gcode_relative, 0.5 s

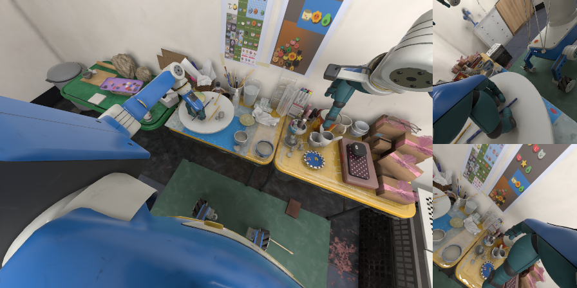R 496 -108 366, 0 0 -100, 100 0 0, 96, tips 15 -12 123, 21 106 124, 4 106 125. L 549 335 60, 0 0 -100, 12 99 0, 7, tips 18 -31 106, 18 -63 107, 6 -43 74. Base. Camera 108 29 664, 48 22 -85, 42 -91 0

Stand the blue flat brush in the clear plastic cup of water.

T2 G91 G1 X0.0 Y0.0 Z0.0 A0.0 B0.0 C0.0 S0.2
T2 M100 (thumb) -0.8 -5.3 0.2
T2 M100 (index) 0.2 4.4 0.4
